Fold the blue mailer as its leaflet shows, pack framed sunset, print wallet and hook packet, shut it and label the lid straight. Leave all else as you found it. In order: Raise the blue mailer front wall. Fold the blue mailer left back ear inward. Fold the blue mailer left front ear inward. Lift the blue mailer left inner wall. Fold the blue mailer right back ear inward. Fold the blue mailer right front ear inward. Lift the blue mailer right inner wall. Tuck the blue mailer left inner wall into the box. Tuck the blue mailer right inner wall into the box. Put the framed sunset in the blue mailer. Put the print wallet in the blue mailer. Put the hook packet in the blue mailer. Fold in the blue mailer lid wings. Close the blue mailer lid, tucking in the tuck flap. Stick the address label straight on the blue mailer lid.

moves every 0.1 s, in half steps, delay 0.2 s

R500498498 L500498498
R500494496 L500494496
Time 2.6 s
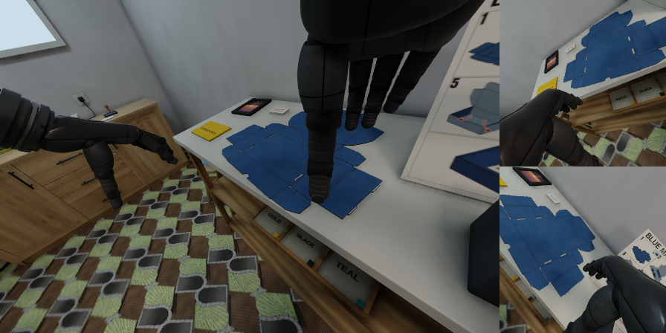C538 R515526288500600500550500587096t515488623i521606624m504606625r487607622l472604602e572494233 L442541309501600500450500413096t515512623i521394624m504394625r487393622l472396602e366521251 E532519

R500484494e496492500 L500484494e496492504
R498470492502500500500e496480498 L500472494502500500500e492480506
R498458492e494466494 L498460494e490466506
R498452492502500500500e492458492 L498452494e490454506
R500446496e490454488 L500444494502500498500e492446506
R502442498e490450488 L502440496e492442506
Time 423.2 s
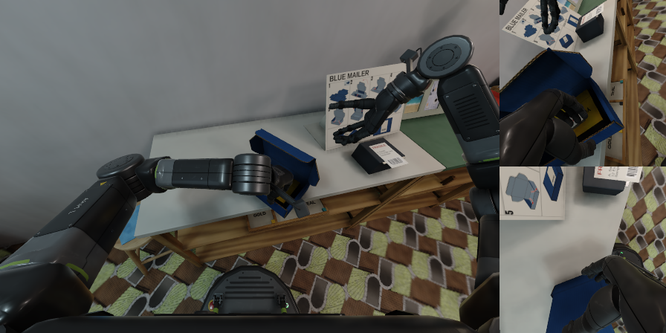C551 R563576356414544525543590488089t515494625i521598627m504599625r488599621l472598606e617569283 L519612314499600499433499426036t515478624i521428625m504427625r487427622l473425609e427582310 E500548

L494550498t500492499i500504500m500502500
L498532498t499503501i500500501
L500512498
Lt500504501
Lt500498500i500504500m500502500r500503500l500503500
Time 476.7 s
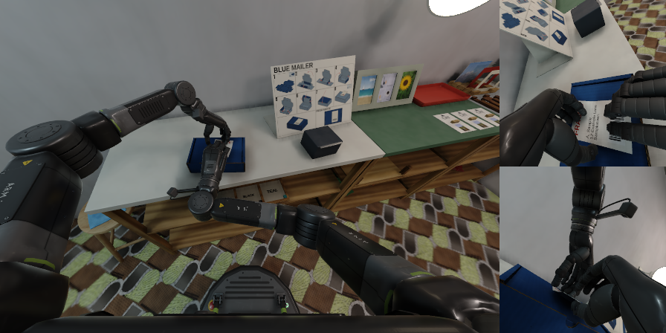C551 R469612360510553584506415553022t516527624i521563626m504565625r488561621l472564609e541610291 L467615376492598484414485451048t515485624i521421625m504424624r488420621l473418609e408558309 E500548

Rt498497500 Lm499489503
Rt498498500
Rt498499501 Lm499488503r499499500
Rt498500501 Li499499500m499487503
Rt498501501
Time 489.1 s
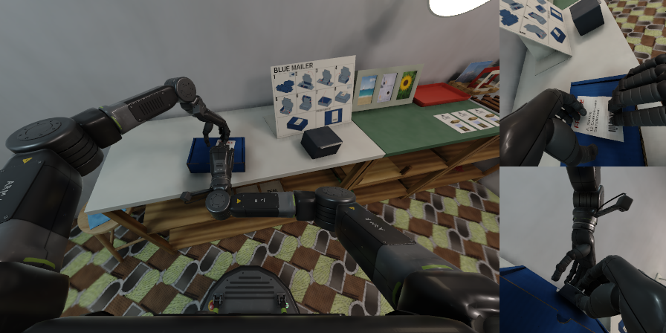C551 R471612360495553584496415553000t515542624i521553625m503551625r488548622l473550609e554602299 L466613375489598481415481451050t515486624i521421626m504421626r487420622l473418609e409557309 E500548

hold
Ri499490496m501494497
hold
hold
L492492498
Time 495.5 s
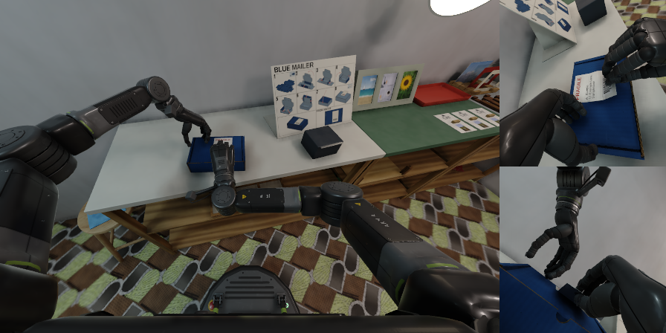C551 R471612362492554584488416553000t515542624i521553625m504551625r488548622l473550609e557599301 L449612374491598482416483449052t515486624i521421626m502417628r487420622l473418609e398557303 E500548

L552498500
L552498502
L552500502e535496516
L546500500
L530498499
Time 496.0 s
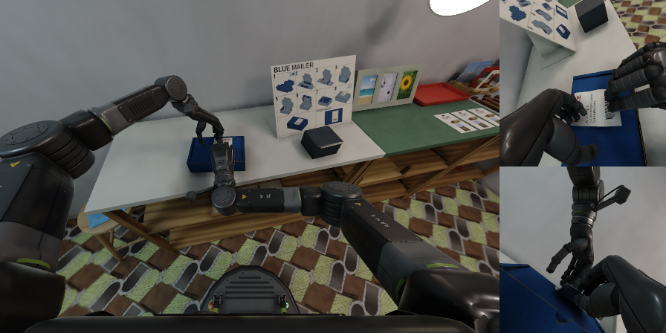C551 R471612362492554584488416553000t515542624i521553625m504551625r488548622l473550609e557599301 L461612376491598482416482448050t515486624i521421626m504420625r487420622l473418609e405557307 E500548

hold
hold
hold
hold
hold
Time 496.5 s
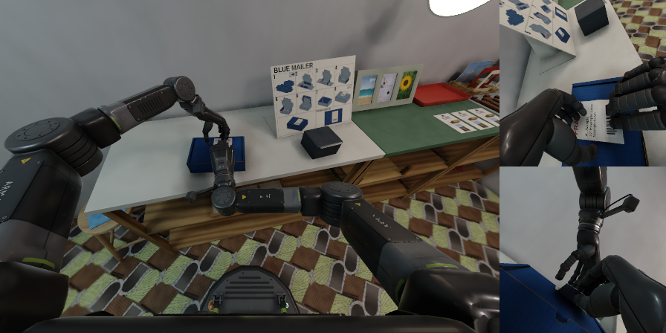C551 R471612362492554584488416553000t515542624i521553625m504551625r488548622l473550609e557599301 L466612376491598482416483448050t515486624i521421626m504420625r487420622l473418609e409557309 E500548

R504498496
hold
hold
hold
L502506498
L502516498
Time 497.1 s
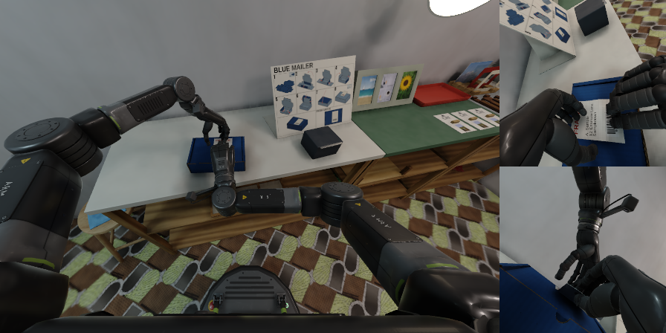C551 R471613362492554584488416553000t515542624i521553625m504551625r488548622l473550609e557599301 L466612376491598482416483448050t515486624i521421626m504420625r487420622l473418609e409557309 E500548

L502522498
Rt500511496i499493497m500496498 L500520498
Rt500504499i500498499m500499499 L498518496
Rt500499500i500501500m500501500r500501500l500501500
Rt500499500i500501500m500501500r500502500l500502500 Lm500497502
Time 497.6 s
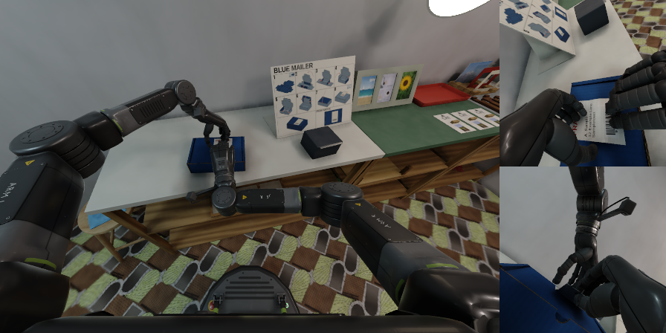C551 R471613362492554584488416553000t515541624i521553625m504552625r488548622l473550609e557599301 L466615377492598483416484448048t515486624i521422625m504423624r488420622l473418609e409559309 E500548

Rt500498500i500502500m500502500r500503500l500503500 Li500499500m500496502
Rt500497500i500502500m500502500r500503500l500503500 Li500498500
Rt499494500i500506500m500507500r500507500l499507500 Lm500495502
Rt499486500i500511501m500512500r500512500l500517500 Lm500494503
Rt499484500i500510501m500512500r500517501l500515500
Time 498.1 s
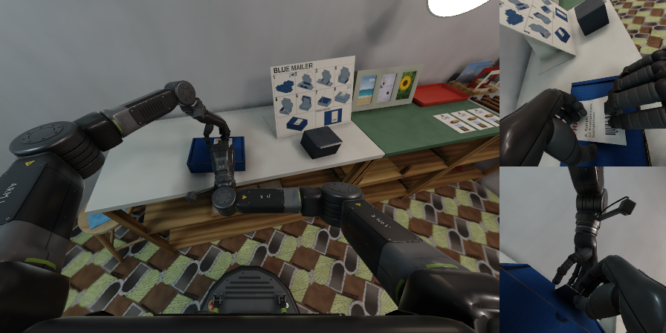C551 R471613362492554584488416553002t516538624i521556625m504554625r488551622l473553609e557599302 L466615377492598484416485448048t515486624i521422625m504423624r488421621l473418609e408559309 E500548

Rt498486499r500512500 Li499498500m500493503
Rt498491499l500504500
Ri500501500r500501499 Lm500492503r499498500
Rt497497500 Lm499491503
hold
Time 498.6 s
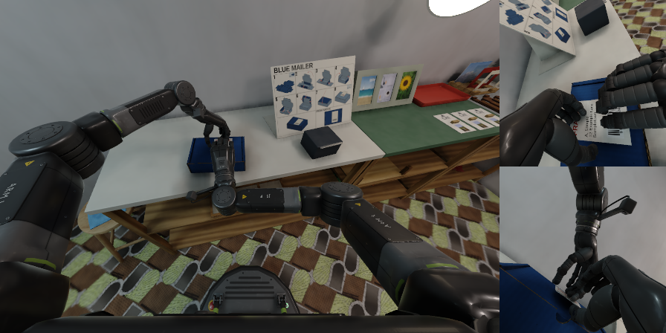C551 R471613362492554584488416553030t516522624i521567626m504567625r488568622l472570609e557599301 L466615377492598484416485448049t515486624i521420625m505423624r488421621l473418609e408559309 E500548

Rt497499500 Li500499500m499490503
R502498496t497500500 Lr500499501
Rt499502501 Li501500500m499490504
Rt501504501 Li501501500m499489504
Rt502505501
Li500501500r501500500
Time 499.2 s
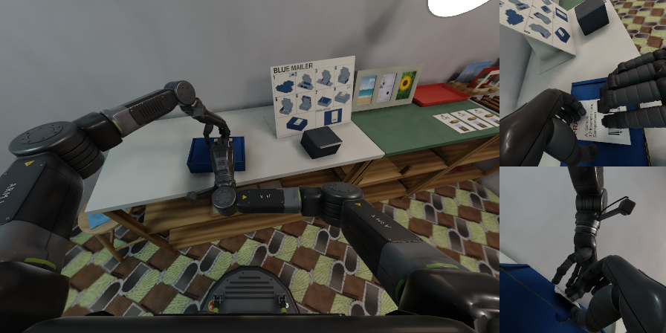C551 R471612362492554584488416553031t513521624i521567626m504567625r488568621l472570609e557599302 L466615377492598484416485448049t515486624i521420625m504423625r487419622l473418609e408559309 E500548

R500500502t501502500 Lm498488503
hold
R500498502 Lm498487503
Lr500501500
hold
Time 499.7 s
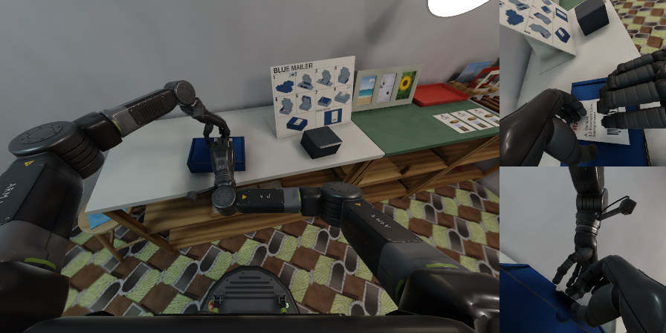C551 R471613362492554584488416553026t515526625i521567626m504567625r488568621l472570609e557599302 L466615377492598484416485448049t515486624i521421625m504422625r488419622l473418609e408559309 E500548

Lm499486503
R502500492
R501498478
R502496466 Lm499485503
R502494460
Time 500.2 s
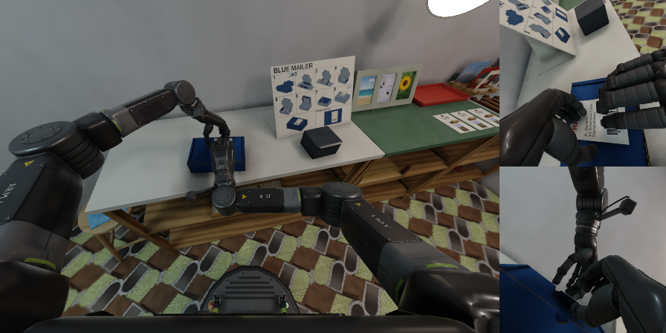C551 R471612362492554584488416553026t515527625i521567626m504567625r488568621l472570609e557599302 L466615377492598484416485448049t515486624i521421625m504422625r488420622l473418609e408559309 E500548

R510496455498502500500t500495500i500505500m500504500r500505500l500504500
R520496447494504502500e514510491 Lm499485502
R540502452486510507500
R559510467478514509500 Lm499484502
R568524497480514509500
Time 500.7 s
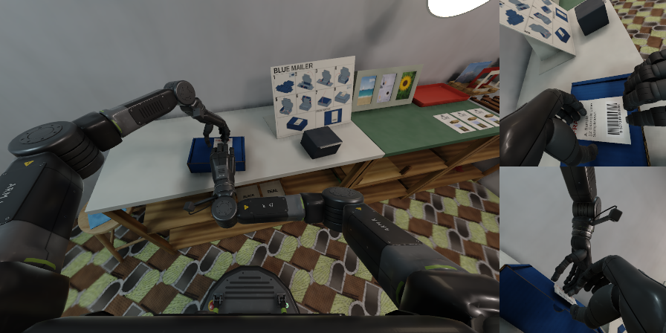C551 R473612352493555583489417554032t515523625i521571626m504570625r488571621l472573609e559602300 L466615377492598484416485448049t515486624i521421625m504422625r488420622l473418609e408559309 E500548

R565534527488508505500e549502488 Lm499485503
R550538536e540496494
R525536523
R508534508
R500532502 Lm499484503
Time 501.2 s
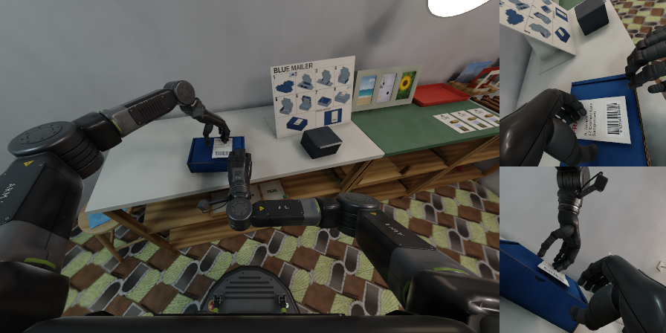C551 R487618352496564577497423564035t515522625i521572626m504571625r488573621l472574609e569604297 L466615377492598484416484448050t515486624i521421625m504421625r488420622l473418609e408559309 E500548

R500524500 L504516492496492502500
R500512500 L513516483496476502500
L521516475496464502500m500484503
Rm501498500r500497500 L525516471494460502500e484484495
L525518467494460502500
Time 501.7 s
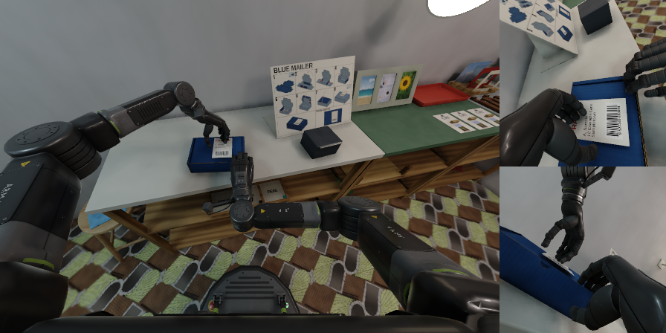C551 R487623353496563577497423563037t515522625i521573626m503574625r488574622l472574609e569606295 L467615376493598483420485443050t515486624i521421625m503420625r488420622l473418609e406559309 E500548

Ri500498499m501497500 L520518463494458502500m502489503
Rr500496500 L518518457494458502500m503491503
Ri500497499m500496499 L516520453492458502500m503495503
Rr500495500 L514522449492462502500m504499502
L512522447492466502500m503504502
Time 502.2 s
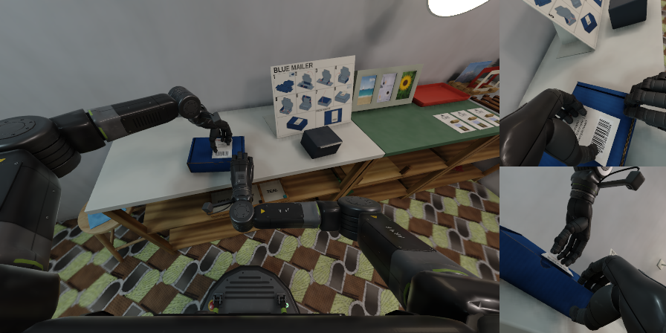C551 R487623353496563577497422563037t515521625i521573625m504574626r487574622l472574609e569606295 L472614370500599483444486418055t515486624i521421625m502410626r488420622l473418609e401553306 E500548

L508522446490474502500m503508502
Rm501496500r500495499 L507524442490484502500m503513502
L499524442490492502500m502516501
Ri500498500r500494499 L488522451490496502500m500517500e483498489
Rm500496499 L472520465m500516499
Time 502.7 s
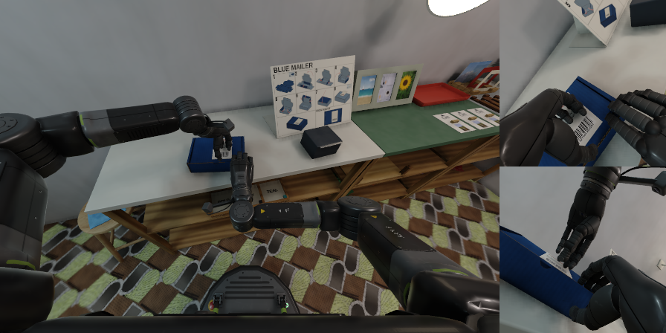C551 R487623353496563578497422563036t515521625i521572625m504573625r487574622l472574609e569606295 L475614360505599485467487407058t515486624i521421625m506406628r488420622l473418609e398551304 E500548

L459518480m499515498
Rm500496499 L460514500m499509498
L473510521
L488508539m499499500r499499500
Rr501494499 L496508548m499497500r499497500
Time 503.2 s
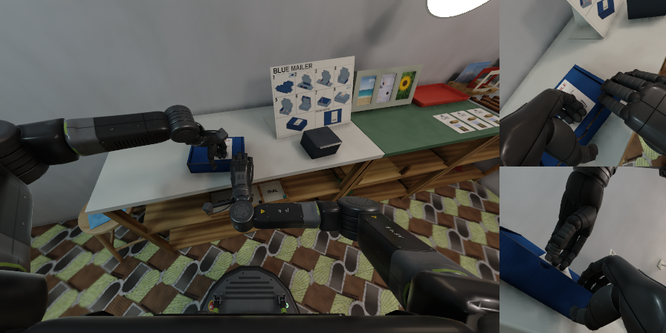C551 R487623353496563578497422563035t515521625i521571625m504572625r487573622l472574609e569606295 L469616354505598482468485406046t515486624i521421625m506428625r488421622l473418609e392551300 E500548

L498508552i500497500m498495500
Ri499499500 L498508552i500495501m498494501r499495501
L498508550i499494501m499493501r499495501
Rm499495499 L498508552i499493501m499492502r499494501
L498510552m500492502e531504519
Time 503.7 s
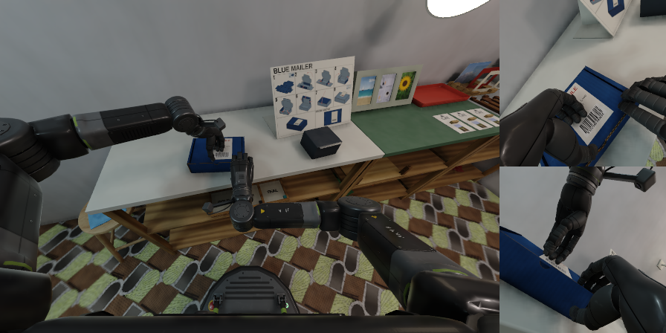C551 R487623353496563578497422563035t515521625i521572625m504572625r487573622l472574609e569606295 L467616364505598481468484406045t515486624i521424625m504427624r488423621l473418609e396552303 E500548

L498512552i500493501m500492502r500494501e533504519
Rm500495499 L500512542m500492502
Ri501499501r501493499 L499512524i501493500m500491502
L498514508496498500500m500491502
Ri501499500
